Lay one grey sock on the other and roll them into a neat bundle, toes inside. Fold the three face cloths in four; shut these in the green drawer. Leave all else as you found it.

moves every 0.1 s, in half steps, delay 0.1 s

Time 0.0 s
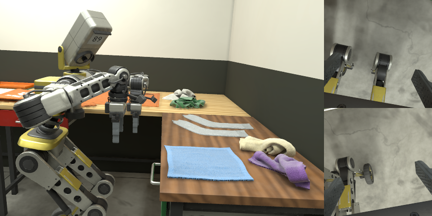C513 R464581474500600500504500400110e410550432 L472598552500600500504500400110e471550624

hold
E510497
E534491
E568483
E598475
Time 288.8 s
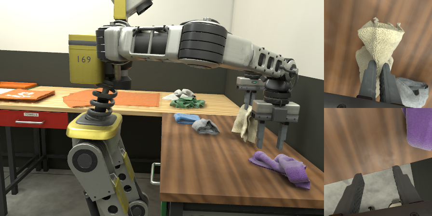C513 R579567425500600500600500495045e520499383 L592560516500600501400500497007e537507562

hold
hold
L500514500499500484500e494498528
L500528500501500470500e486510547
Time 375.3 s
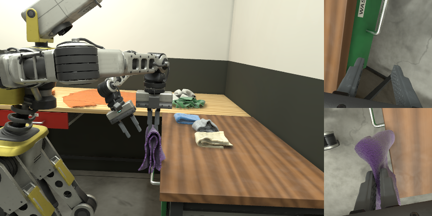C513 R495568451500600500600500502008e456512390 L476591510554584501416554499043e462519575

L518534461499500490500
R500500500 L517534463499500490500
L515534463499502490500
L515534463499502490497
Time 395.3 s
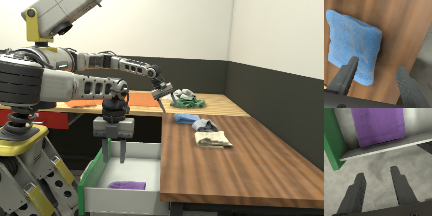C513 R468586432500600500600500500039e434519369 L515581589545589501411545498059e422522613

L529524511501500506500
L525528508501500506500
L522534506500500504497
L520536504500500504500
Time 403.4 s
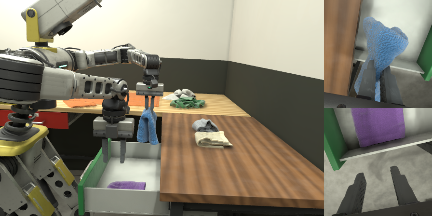C513 R468586432500600500600500500039e435518370 L489571519500600500400500500008e456512584

hold
hold
hold
L500518498501500494500
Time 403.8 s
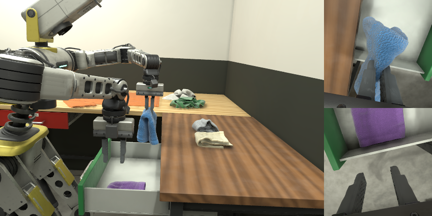C513 R468586432500600500600500500039e435518370 L489571520500600500400500500008e456512584

L502534498501500488500
L504540498499500486500
L504538496499500486500
L506538497499500486500
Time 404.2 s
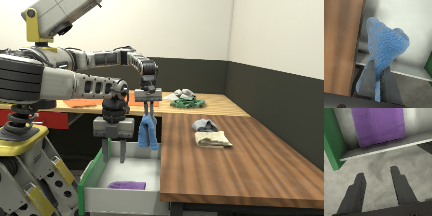C513 R468586432500600500600500500039e435518370 L489578519508600500400508500008e456514585

L508538497499500486500
L512538499499500484500
L516536499499500484500
L518534500499500484500e502510496
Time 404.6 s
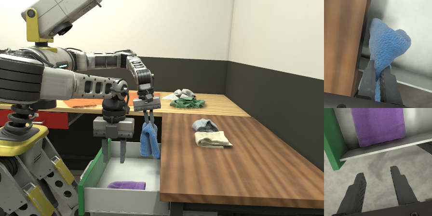C513 R468586432500600500600500500039e435518370 L492586518519598500402519500008e456518585

L520534500500500482500
L520534500500500482500
L516536499499500484500
L512534501502500482500
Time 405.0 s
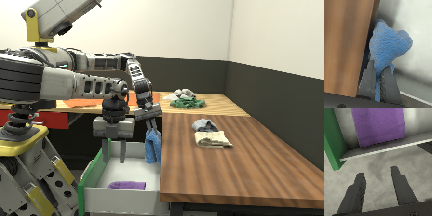C513 R468586432500600500600500500039e435518370 L496594518531595500405531500008e457521584

L506530501502500482500
L496524500499500486500
L486520501499500488500
L478516502501500488500
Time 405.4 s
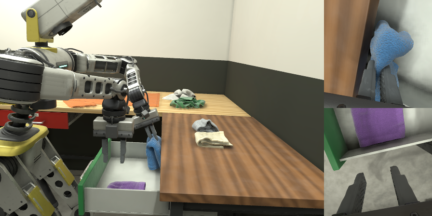C513 R468586432500600500600500500039e435518370 L496600518541591500409541500008e457526584

L470512501501500490500
L466508501499500492500
L464508501499500492500
L462510501501500492500
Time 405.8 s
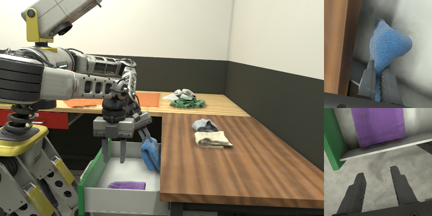C513 R468586432500600500600500500039e435518370 L489603519548588500412548500008e455529586

L464510501501500492500e498512500
L464510501501500494500e498512500
L464510501501500494500e498514500
L464512501
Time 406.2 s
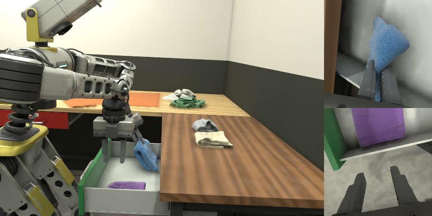C513 R468586432500600500600500500039e435518370 L481605519552585500415552500008e454532586

L464516501500500498500
L464516501500500500500
L462516503500500504500
L466518503499500506500
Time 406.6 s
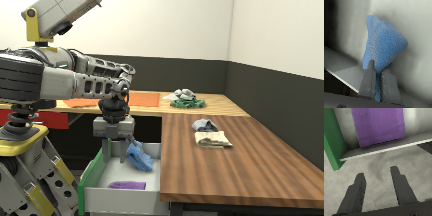C513 R468586432500600500600500500039e435518370 L473609519552585500415552500008e454536586

L468520503501500508500
L470522501501500516500
L472524499500500526500
L476524502501500532500
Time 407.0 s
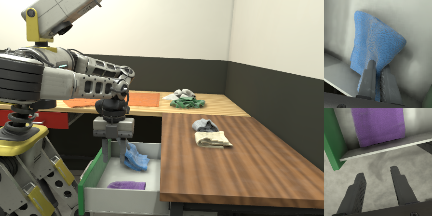C513 R468586432500600500600500500039e435518370 L466613520543590500410543500008e453539586

L478524502501500532500e504490498
L480526502499500532500e504490498
L482528500499500532500
L482528500499500532500
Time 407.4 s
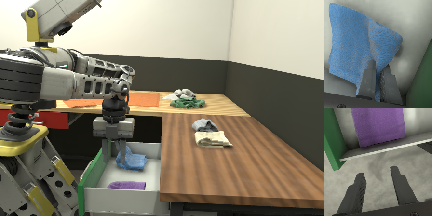C513 R468586432500600500600500500039e435518370 L461619520521598500402521500008e453537586

L482526500499500530500
L490514501500500518500
L498504500
L500500500500500502500
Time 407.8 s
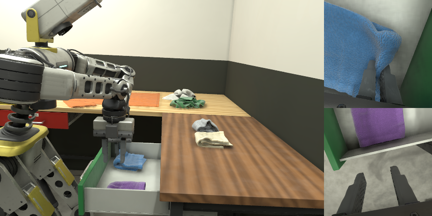C513 R468586432500600500600500500039e434518370 L458623520504600500400504500008e454538586

hold
hold
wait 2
L496500502500500500510
L490500501500500502519
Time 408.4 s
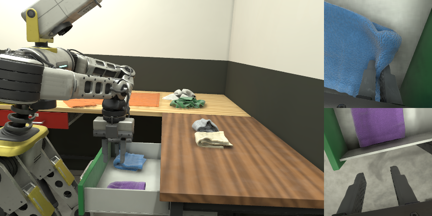C513 R468586432500600500600500500039e434518370 L458623520503600500400503500008e454538586

L488498499
L490490499500500504500
L492474499500500504500
L496458500500500504500
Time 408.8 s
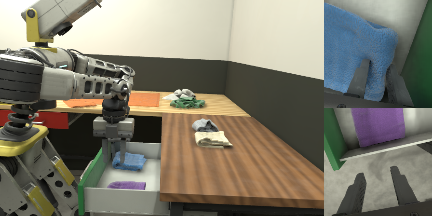C513 R468586432500600500600500500039e434518370 L456622520502600500400502500027e453538586

L504440498
L512426499502500502506
L518420498e506446505
L518424496e504452502
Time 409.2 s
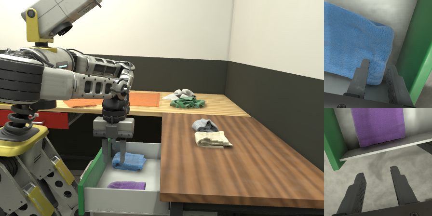C513 R468586432500600500600500500039e434518370 L457610520500600500400500500031e453531588

L512454497e500476504
L504486500e500492500
R500500500
hold
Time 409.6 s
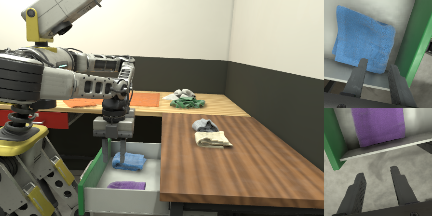C513 R468586432500600500600500500039e435518370 L459599519500600500400500500033e454525589

hold
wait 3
L502500498
hold
hold
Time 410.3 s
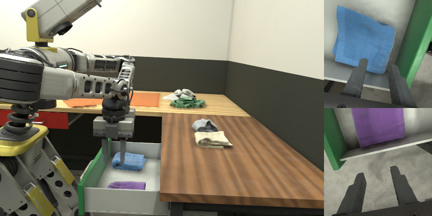C513 R468586432500600500600500500039e434518370 L460599519500600500400500500033e454525588

hold
L516470497500500500507
L533442495500500500512
L547438492500500498500
L559446491501500494506
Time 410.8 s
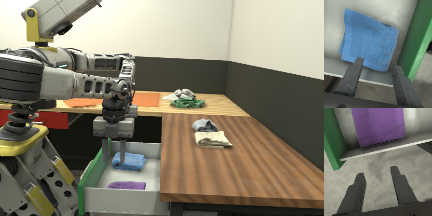C513 R468586432500600500600500500039e434518370 L463593519500600500400500500045e454521588

L569456490501500494500
L575464491499500494503
L579476493499500490500e510482483
L583484495501500486503
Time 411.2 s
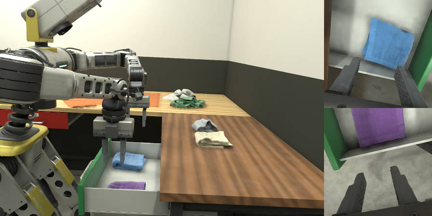C513 R468586432500600500600500500039e434518370 L478583517503600500400503500054e456517585

L585490496501500486500
L587494496499500484500
L587500496499500484500
L587500498499500484505
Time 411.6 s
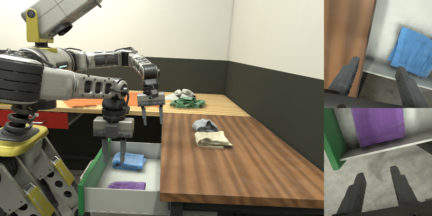C513 R468586432500600500600500500039e434518370 L496580516514599500401514500057e459515580

L589500498499500484500
L589500496499500484500e515504469
L587500496499498484500e515500465
L587500498501498484505
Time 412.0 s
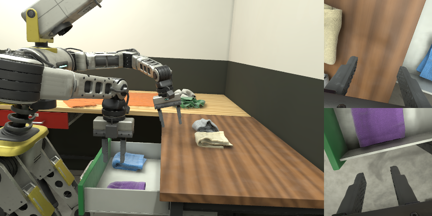C513 R468586432500600500600500500039e434518370 L516580515525597500403525500062e462517574

L589500498501500484500
L583498497499500486500
L548500498499500490500
L516500499
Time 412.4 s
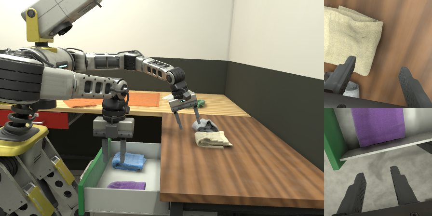C513 R468586432500600500600500500039e434518370 L535580514535594501406535499067e465519565

hold
hold
L510512499
L520522498500502502503
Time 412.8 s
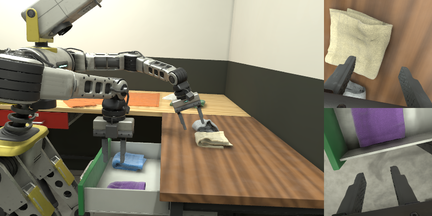C513 R468586432500600500600500500039e434518370 L537580514537593500407537499067e465519564

L524528498
L522528498500502502500
L518530500500502504500
L516530499500500504500
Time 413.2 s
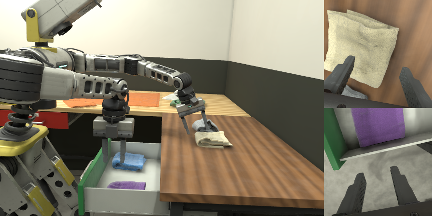C513 R468586432500600500600500500039e434518370 L542586514536593500407536500070e467523559

L514534499500500504500
L514532499502500504489
L510520501502500500500
L508506501500500496491
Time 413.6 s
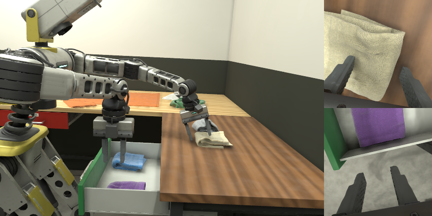C513 R468586432500600500600500500039e434518370 L545593514532595500405532501060e467528553

L508502501499500494500
L508502501499500494493
L506500501501500494500
L506500501500500496490
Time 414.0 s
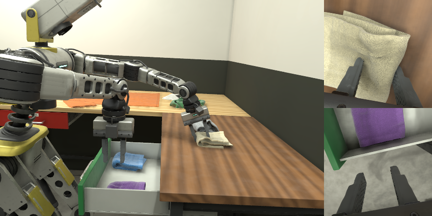C513 R468586432500600500600500500039e434518370 L547594514536593499407536501044e467529553

L504498500500500496490
L504498498500500496493
L504498500500500500500
hold
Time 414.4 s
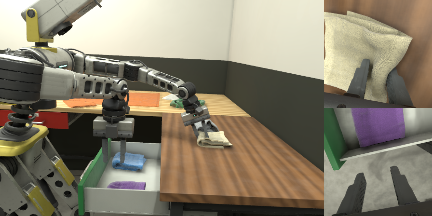C513 R468586432500600500600500500039e434518370 L548593514539592500408539501027e467529553

L500500498
hold
L502500500500500500490
L502500500500500500490
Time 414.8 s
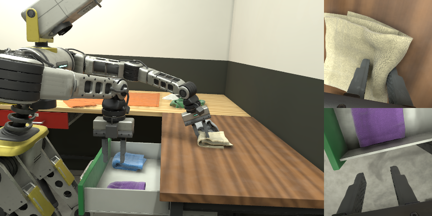C513 R468586432500600500600500500039e434518370 L548593514538593500407538501027e467529552

L502500500500500500492
hold
hold
hold
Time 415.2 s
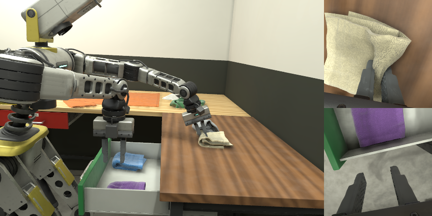C513 R468586432500600500600500500039e434518370 L548593514538593500407538501011e467529552

L500500500500500500494
L500500500500500500494
L500502502500500500495
L500502502500500500495
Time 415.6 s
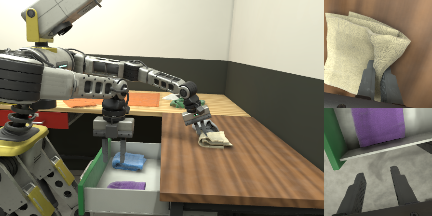C513 R468586432500600500600500500039e434518370 L548593514538593500407538501009e467529552

L500502500500500500495
hold
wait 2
L502476500501500492500e498478518
L504450500499500486500e501462528
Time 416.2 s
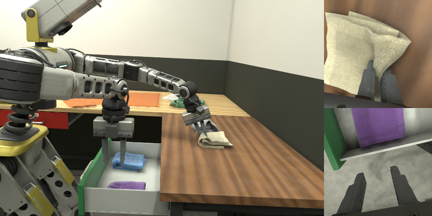C513 R468586432500600500600500500039e434518370 L548593514538593500407538501009e467529552

L504438498
L502442498500500502500
L500444498501500510500
L496444498501500516500
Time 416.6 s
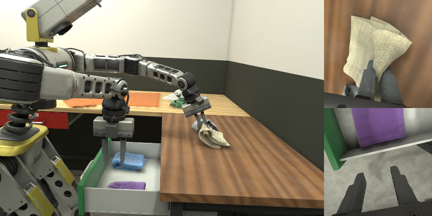C513 R468586432500600500600500500039e434518370 L549581514542591500409542501009e467522556

L490446495500500518500
L485450491500500518500
L475456488500500522500
L465460483500500524500
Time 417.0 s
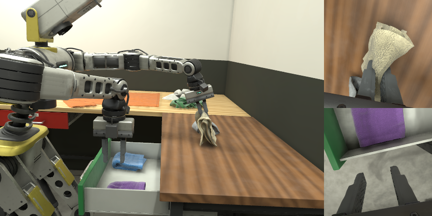C513 R468586432500600500600500500039e434518370 L547570513530595500405530501009e468517549

L458468478500500524500
L456474476500500522500
L454484474501500516500
L455490470501498508500
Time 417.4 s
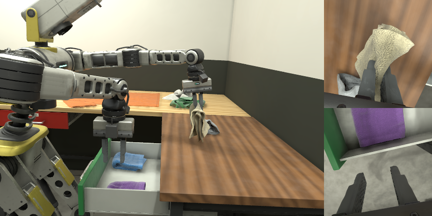C513 R468586432500600500600500500039e435518370 L539562508514599500401514501009e468513543

L453494470499498506500e500490520
L451498467499500506500e498490518
L453502466499500506500e499494510
L453500466499500506500e500494504
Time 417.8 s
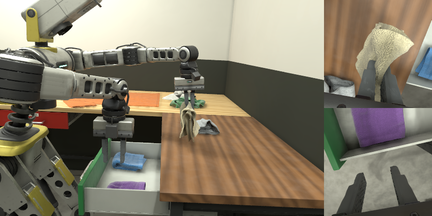C513 R468586432500600500600500500039e434518370 L528561501509600500400509500009e467511547

L453500466499500506500
L451500467499500506500
L451502469499500506500
L450504473499500506500
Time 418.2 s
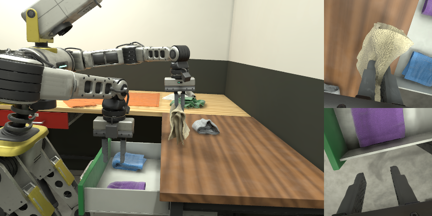C513 R468586432500600500600500500039e434518370 L518561494506600500400506500009e467510548

L448508477501500506500
L445512481501500506500
L445514483499500506500
L447516487e499498514
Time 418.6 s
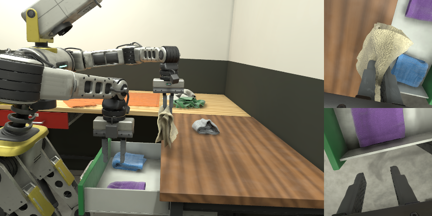C513 R468586432500600500600500500039e434518370 L506562488503600501400503500009e467511550

L449520489500500504500
L451524492
L452530496
L456530498
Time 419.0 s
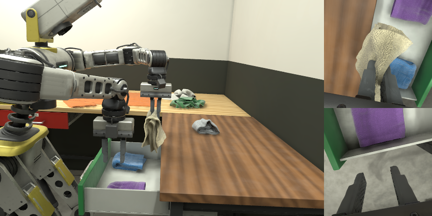C513 R468586432500600500600500500039e434518370 L495567486501600500400501500009e467511553

L474520498
L492506499
hold
L500500500500500502500
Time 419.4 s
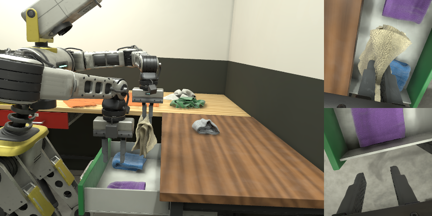C513 R468586432500600500600500500039e434518370 L489571486501600500400501500009e467513554

L500500500
L500500500500500502500
hold
hold
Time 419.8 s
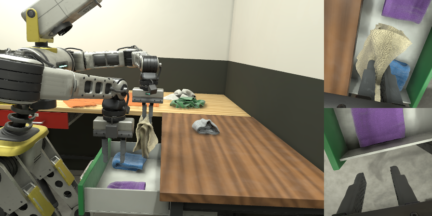C513 R468586432500600500600500500039e434518370 L489571486500600500400500500009e467514554

hold
hold
hold
hold
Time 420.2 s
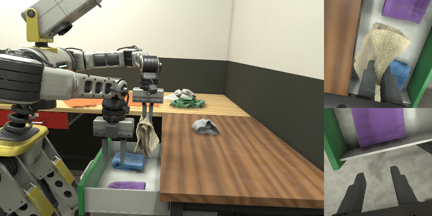C513 R468586432500600500600500500039e434518370 L489571486500600500400500500009e467514554

hold
hold
hold
hold
